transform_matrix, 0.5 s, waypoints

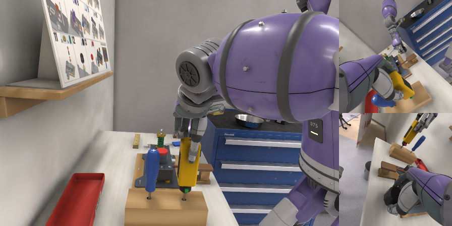R 321 -219 60, 0 0 -100, 52 85 0, 44, tips 14 17 124, 24 76 125, 6 76 125, -11 43 56. L 428 75 199, 0 0 -100, 8 100 0, 40, tips 15 -18 125, 24 -72 126, 7 -73 125, -10 -40 66. Base. Camera 552 501 403, -16 -95 -26, -99 14 9
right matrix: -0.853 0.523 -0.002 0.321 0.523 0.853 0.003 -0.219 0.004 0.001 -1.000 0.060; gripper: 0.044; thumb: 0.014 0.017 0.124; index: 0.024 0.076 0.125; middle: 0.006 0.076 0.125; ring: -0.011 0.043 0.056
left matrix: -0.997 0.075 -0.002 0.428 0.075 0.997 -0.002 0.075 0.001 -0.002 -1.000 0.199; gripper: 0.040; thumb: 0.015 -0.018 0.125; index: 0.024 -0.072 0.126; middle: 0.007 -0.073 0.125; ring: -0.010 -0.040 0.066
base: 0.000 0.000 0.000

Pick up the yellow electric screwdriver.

right matrix: -0.832 0.554 -0.002 0.317 0.554 0.832 -0.001 -0.219 0.002 -0.002 -1.000 0.030; gripper: 0.029; thumb: 0.015 0.030 0.122; index: 0.023 0.069 0.124; middle: 0.006 0.069 0.123; ring: -0.011 0.043 0.055
left matrix: -0.997 0.077 0.002 0.428 0.077 0.997 -0.006 0.076 -0.003 -0.006 -1.000 0.199; gripper: 0.022; thumb: 0.017 -0.041 0.120; index: 0.023 -0.062 0.123; middle: 0.005 -0.064 0.122; ring: -0.010 -0.040 0.062
